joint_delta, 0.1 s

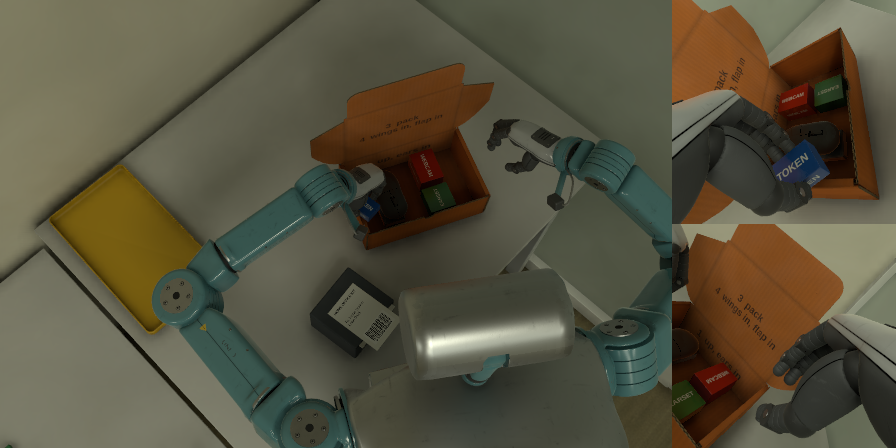R joints 55 54 -16 129 64 -76 27, 539 -220 954, 24 24 -94, 87 38 32, 34, tips 16 23 124, 21 71 126, 4 72 125. L joints 96 33 -72 108 73 -69 20, 541 42 887, 0 0 -100, -60 80 0, 31, tips 15 -21 124, 21 -67 125, 4 -68 125. Torso joints 158. Base. Camera -43 236 2180, 39 -9 -92, -25 -97 -1

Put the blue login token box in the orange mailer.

R499500501500501501499501t500500500i500500500m500500500 L494385493380542527356485t500495499i500504499m500501499 B500500500
